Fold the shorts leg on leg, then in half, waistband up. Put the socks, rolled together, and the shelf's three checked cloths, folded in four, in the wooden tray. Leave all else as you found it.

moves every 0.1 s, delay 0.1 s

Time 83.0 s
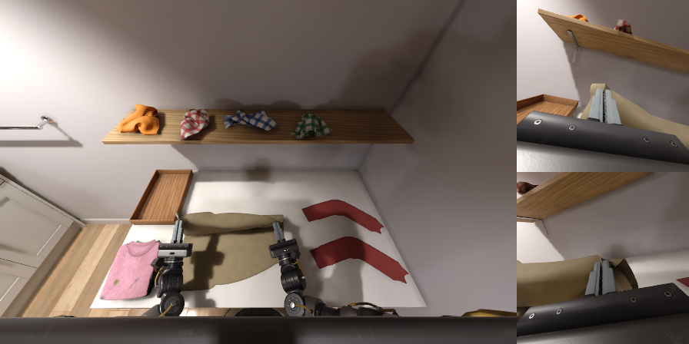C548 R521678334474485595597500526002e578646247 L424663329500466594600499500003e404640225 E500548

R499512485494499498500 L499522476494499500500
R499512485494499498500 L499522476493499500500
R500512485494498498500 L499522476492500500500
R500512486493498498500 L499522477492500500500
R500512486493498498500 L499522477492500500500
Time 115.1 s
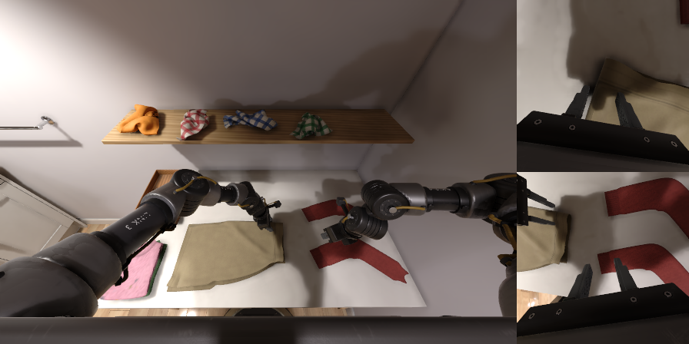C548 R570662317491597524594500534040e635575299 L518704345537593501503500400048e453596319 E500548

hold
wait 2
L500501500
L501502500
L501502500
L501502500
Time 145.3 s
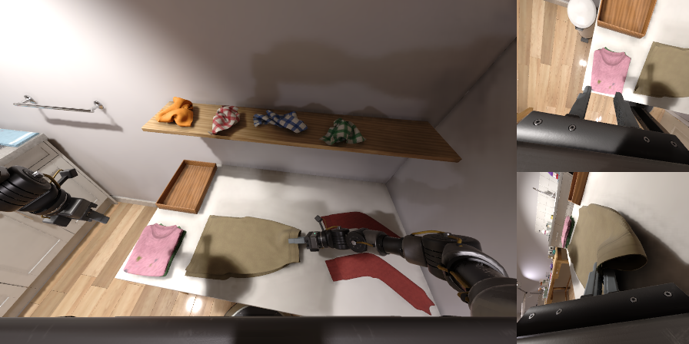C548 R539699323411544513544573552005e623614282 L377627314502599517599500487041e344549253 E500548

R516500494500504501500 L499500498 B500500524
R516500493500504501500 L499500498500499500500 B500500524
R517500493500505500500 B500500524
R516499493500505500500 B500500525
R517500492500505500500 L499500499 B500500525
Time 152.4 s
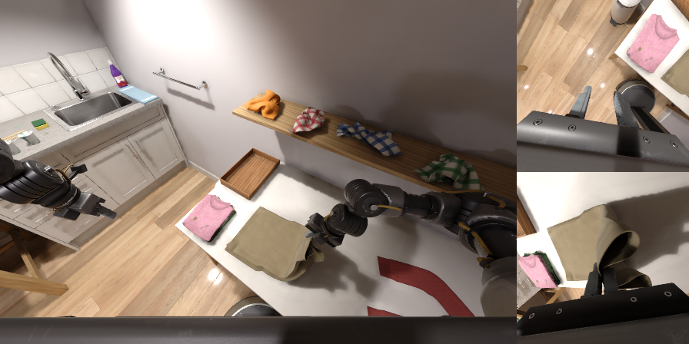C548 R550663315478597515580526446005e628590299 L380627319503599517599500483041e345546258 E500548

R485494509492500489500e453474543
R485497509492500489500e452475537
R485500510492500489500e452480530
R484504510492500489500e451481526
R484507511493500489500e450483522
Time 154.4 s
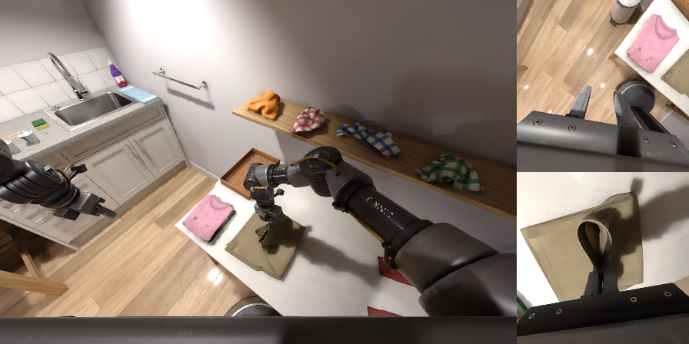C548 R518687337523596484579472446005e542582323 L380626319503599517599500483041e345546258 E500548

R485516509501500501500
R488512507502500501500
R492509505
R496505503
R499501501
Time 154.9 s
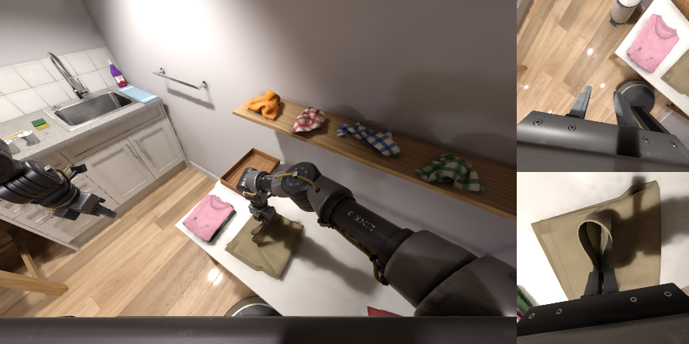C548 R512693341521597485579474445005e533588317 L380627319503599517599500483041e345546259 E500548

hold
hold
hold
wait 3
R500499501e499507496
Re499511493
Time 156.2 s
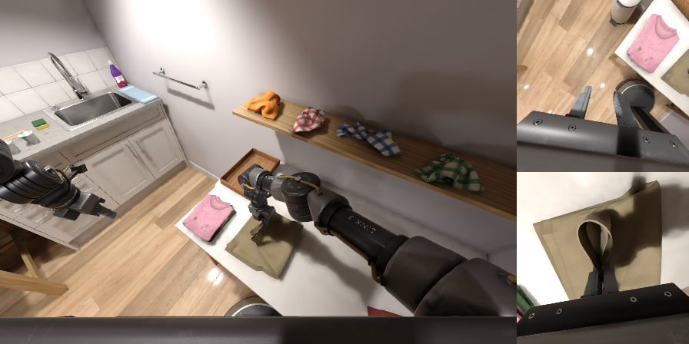C548 R512693341521597485580474445005e531594313 L380627319503599517599500483041e345546258 E500548

Re501506496
R500499501
Re505506498
R500499500501500500500
Re510507500
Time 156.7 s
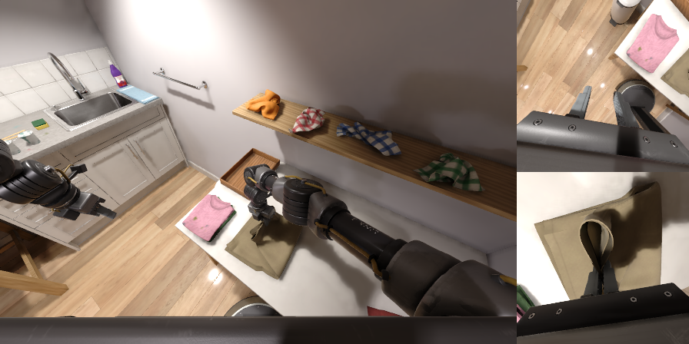C548 R512693341521597485580474446005e532596312 L380627319503599517599500483041e345546258 E500548

Re506506499
Re507509498
Re509510498
R501500500500500499500e508511496
Re508512495
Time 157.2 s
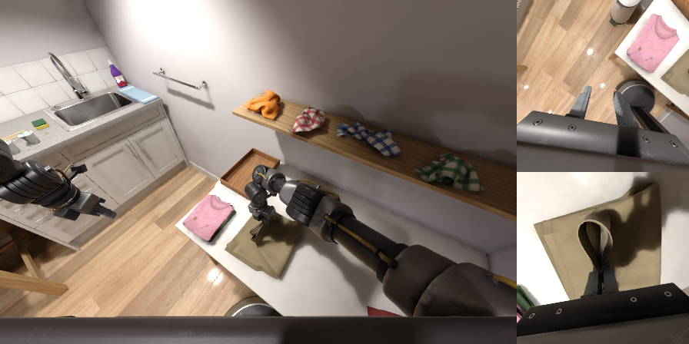C548 R512693341521597486580475445005e538602311 L380627319503599517599500483041e345546258 E500548

Re508514493
R500499500e508516492
Re507516490
Re505517488
R500501501500501500500e503514490
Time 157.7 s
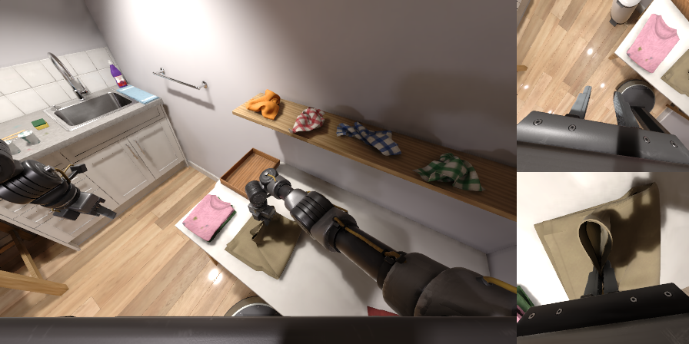C548 R512693341521597486580474446005e541609308 L380627319503599517599500483041e345546258 E500548

R497502502e501509493
R493502504501500501500e499503497
R491502506502499502500
R490503508502500503500
R489503508502500503500
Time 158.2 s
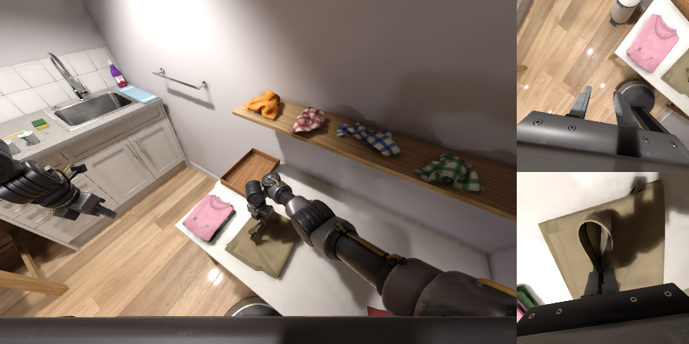C548 R509694343519597487580477445005e541612305 L380627319503599517599500483041e345546259 E500548

R489503507502500502500
R489503507502500502500
R491502506502500502500
R493502505502499502500
R496501503
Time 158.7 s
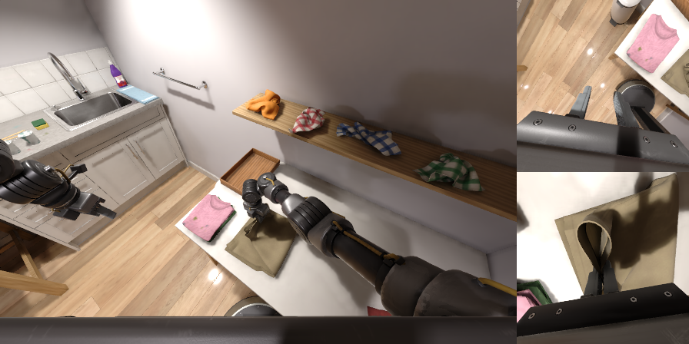C548 R504695346515598490581481444005e538610306 L380627319503599517599500483041e345546258 E500548

R499500502500500501500
hold
hold
hold
hold
R499500500501500501510
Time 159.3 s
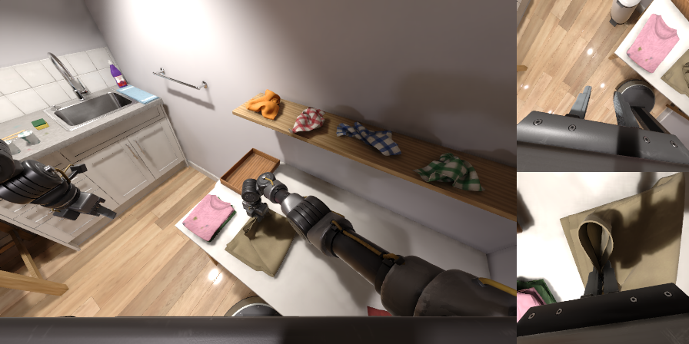C548 R503696347514598490581483445005e538610306 L380627319503599517599500483041e345546258 E500548

R497500501502500503519
R496500502503500505500
R495499503504501505527
R495499503504501506500
R495499504504500506509
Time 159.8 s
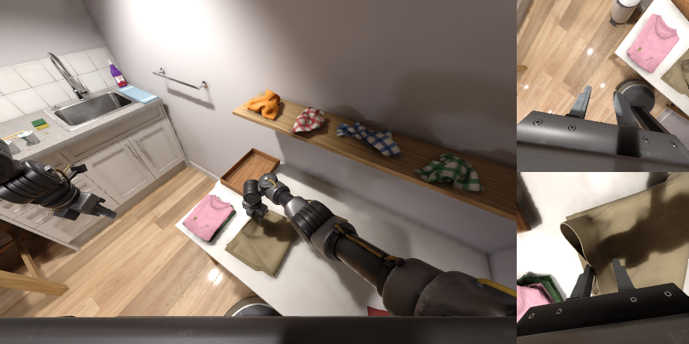C548 R501695349506600496582493443035e542614304 L380627319503599517599500483041e345546258 E500548

R495499504504500506500
R494499503504500506507
R495498504504500506500
R494497504505500507504
R494496504505500506500
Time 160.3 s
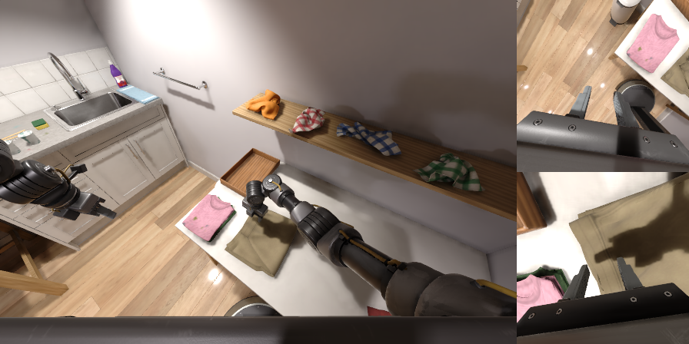C548 R498694351495600504582506443055e548619301 L380627319503599517599500483041e345546258 E500548

R493496504504500506504
R492494505504500506500
R493493505504500506500
R494494504503499505500
R496495502502499504500
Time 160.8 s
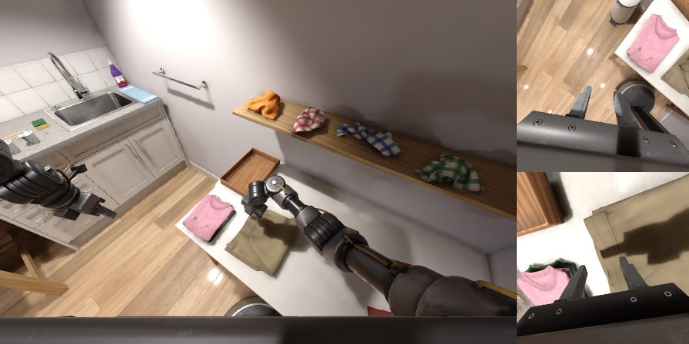C548 R494692353485598511581519444059e551622299 L380627319503599517599500483041e345546259 E500548

R498490501502500503500
R501484500
R502477499501500502500
R503473498502500503500
R505472496502500503500
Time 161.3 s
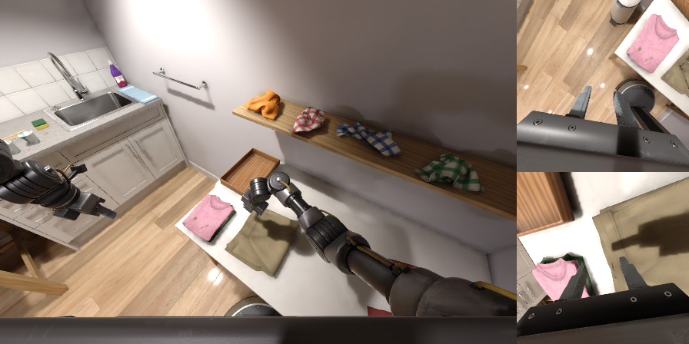C548 R494683353480597514580524445059e553623298 L380627319503599517599500483041e345546258 E500548

R506475496501500502500
R504485497e501495506
R501495499500500500500e511489514
Re516486518
Re516485519
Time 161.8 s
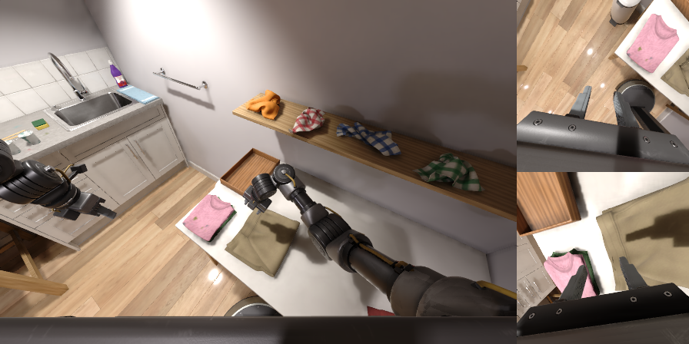C548 R496675352478596516579527445059e554622299 L380627319503599517599500483041e345546259 E500548

R500500500e516484519
Re515482518
Re513481518
Re512480517
Re511479517
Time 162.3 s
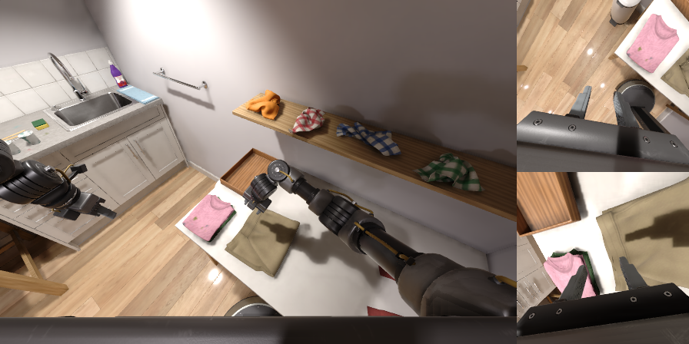C548 R496675352479596516579527445059e562613309 L380627319503599517599500483041e345546259 E500548

Re510477517
R500500499e508477516
Re506475516
R499499499500499501500e504475515
R503495498500499501497e507478512
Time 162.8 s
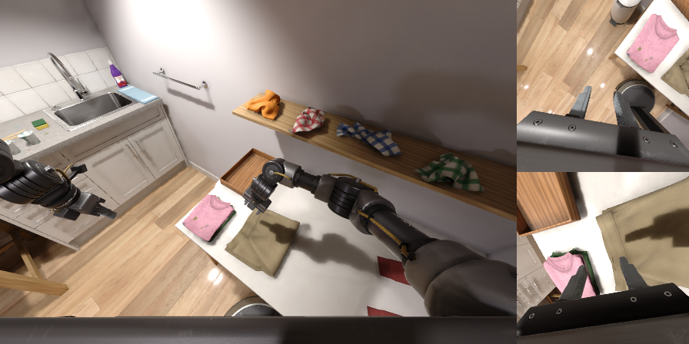C548 R496675352478596516579527445059e567601318 L380627319503599517599500483041e345546258 E500548

R509486494e514486507
R514479490500500501500e521491504
R517477487501500502500
R519478485501500502495e527491502
R522480483e528485503
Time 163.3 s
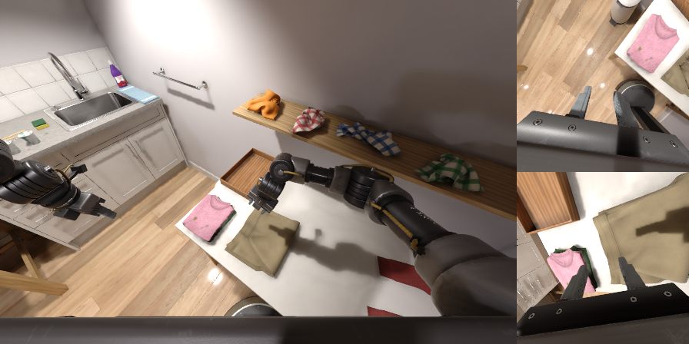C548 R503665346476595517579530446051e579592322 L380627319503599517599500483041e345546259 E500548

R521483484500500501500e526483503
R516488487e520484503
R511493492e513487503
R505497496e506493502
hold
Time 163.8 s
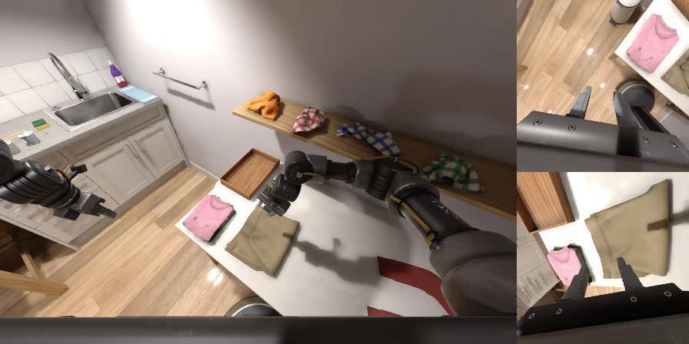C548 R511659341475595518578531446051e588585323 L380626319503599517599500483041e345546259 E500548

hold
hold
B500500498
B500500491
B500500480
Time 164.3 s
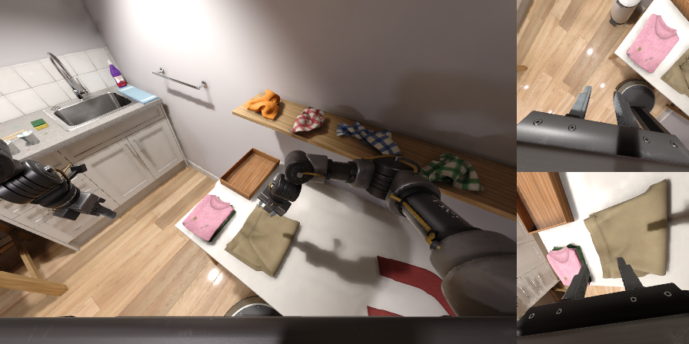C548 R511659341475595518578531446051e588585323 L380626319503599517599500483041e345546258 E500548

B500500467
R502500501 L502499501 B500500456
L503499502 B500500447
B500500439
R502500500 B500500432
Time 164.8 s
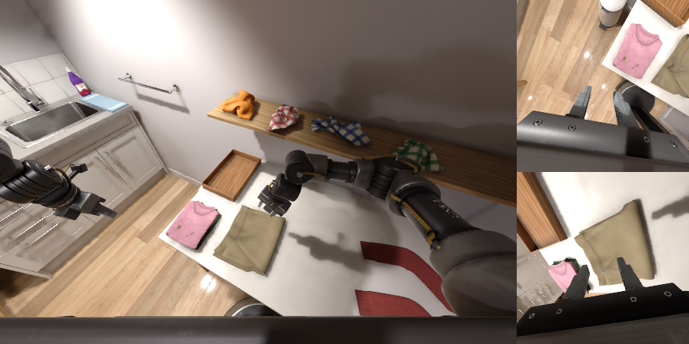C548 R511659341475595518578530446051e588585323 L381626319503599517599500483041e345546259 E500548

B500500427
B500500423
L501500500 B500500421
B500500422
R500500499 B500500422
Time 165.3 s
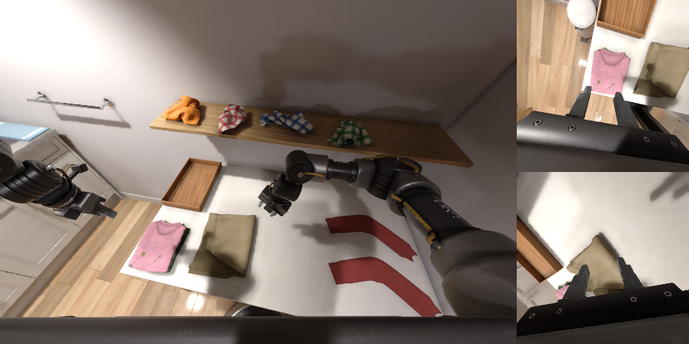C548 R511659341475595517578531446051e588585323 L381627319503599517599500483041e345546259 E500548

B500500427
B500500433
B500500438
B500500446
B500500456
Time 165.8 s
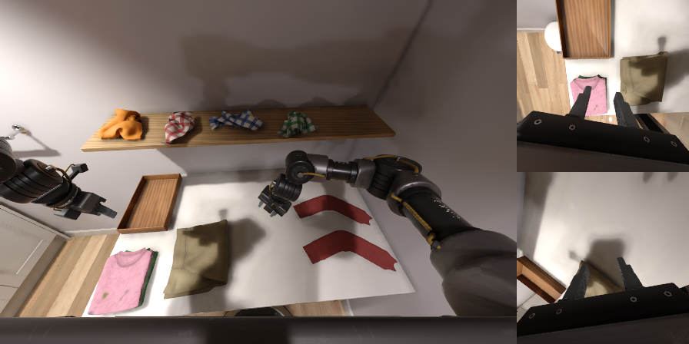C548 R511659341475595518578531446051e588585323 L381626319503599517599500483041e345546259 E500548

R499500500 L499500499 B500500465
B500500478
L499500498 B500500490
R498499499 L498500498
hold
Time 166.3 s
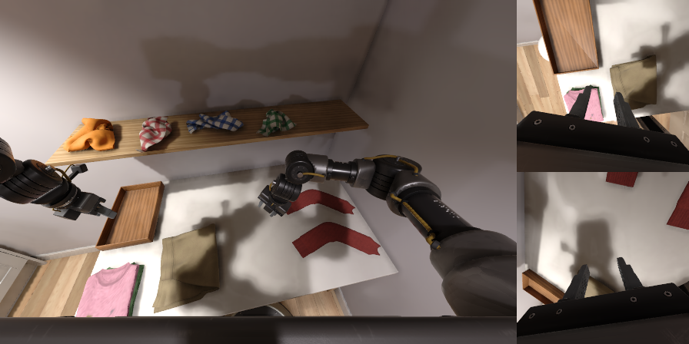C548 R511659341475595517578531446051e588585323 L380626319503599517599500483041e345546259 E500548

hold
hold
hold
R501501500 L501501500
R500506500e500506500 L500506500e500506500
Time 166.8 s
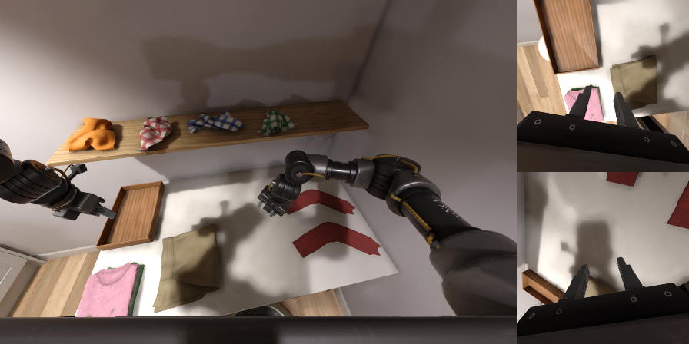C548 R510659341475595518578531446051e588585323 L380627319503599517599500483041e345546258 E500548

R500514500e500514500 L499514499e500514500
R500521499e500521500 L500521499e500520500
R500525500e500524499 L500525501e500523500
R500526500e500525499 L500526501e500523501
R500524500e500523499 L500523500e500522500
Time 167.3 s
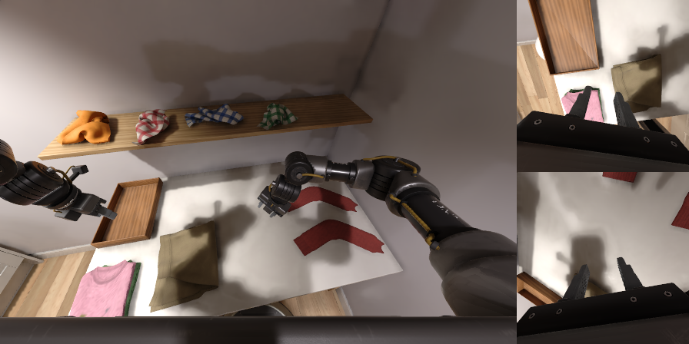C548 R511661341475595518578531446051e588586323 L380628319503599517599500483041e345547259 E500548

R500520500e500520500 L501519499e500520500
R500518500e500519500 L501518499e500520500
R500514500e500516501 L500515500e500518499
R501508499e500511502 Le500513499
L500502500
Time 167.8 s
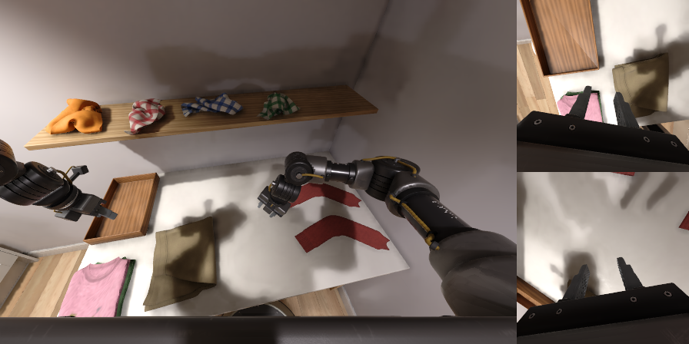C548 R510660341475595518578531446051e588585323 L380627319503599517599500483041e345546259 E500548

hold
R500500500
hold
L501500500
R505501505500500499500 L508504502500501500500
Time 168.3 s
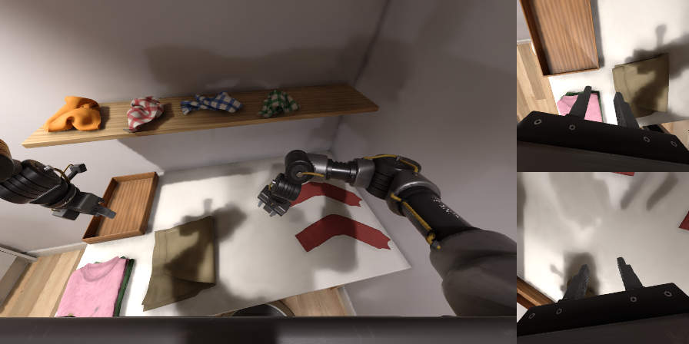C548 R511659341475595518578531446051e588585323 L380626319503599517599500483041e345546258 E500548

R512501510499500497496 L517508505500503500500
R520500516499500494500e502483505 L527512508500505500500
R525500521499500493493e501477507 L535516511501506500497
R526501522499501493500e500481506 L539518511501506500500
R525501521498501492497 L540517510501507499500
